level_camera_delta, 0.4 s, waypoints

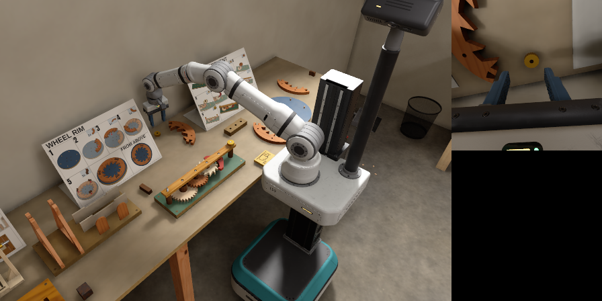R -329 1044 1362, -3 100 5, -78 1 -62, 52. Base. Camera 1113, 0 67 74, 100 0 0

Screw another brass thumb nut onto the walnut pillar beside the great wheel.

R491529505500463501500 B500500500
